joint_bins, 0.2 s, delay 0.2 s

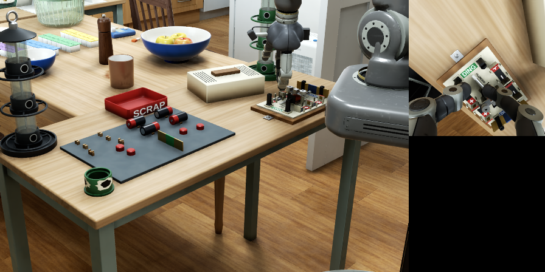R joints 30 12 -7 138 -14 28 28, 357 -241 865, 5 -12 -99, 40 -91 13, 17, tips 0 -21 176, 30 125 157, 0 19 178, -30 125 157. Torso joints 702. Base. Camera -20 1280 1403, 34 -84 -42, -93 -37 1

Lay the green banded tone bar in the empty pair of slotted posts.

126 128 149 128 131 127 84 28 128 128 128 128 128 128 128 128 128 128 128 128 128 128 128 128
